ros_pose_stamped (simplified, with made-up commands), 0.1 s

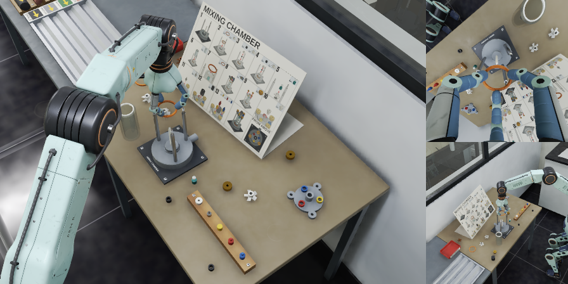R 560 235 227, 0 0 -100, 97 23 0, 42, tips 0 -27 146, 26 15 147, -26 14 147. Base. Camera -10 -431 1235, 45 39 -81, 65 -76 -1
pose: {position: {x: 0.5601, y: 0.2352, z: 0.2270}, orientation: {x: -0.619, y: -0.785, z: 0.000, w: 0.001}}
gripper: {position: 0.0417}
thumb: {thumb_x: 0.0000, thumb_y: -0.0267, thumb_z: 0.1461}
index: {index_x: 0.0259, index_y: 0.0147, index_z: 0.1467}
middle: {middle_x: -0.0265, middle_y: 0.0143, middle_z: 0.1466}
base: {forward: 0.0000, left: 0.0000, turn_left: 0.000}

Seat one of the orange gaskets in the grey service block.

pose: {position: {x: 0.5600, y: 0.2339, z: 0.2140}, orientation: {x: -0.619, y: -0.785, z: -0.001, w: 0.001}}
gripper: {position: 0.0270}
thumb: {thumb_x: 0.0000, thumb_y: -0.0197, thumb_z: 0.1440}
index: {index_x: 0.0161, index_y: 0.0090, index_z: 0.1431}
middle: {middle_x: -0.0161, middle_y: 0.0090, middle_z: 0.1429}
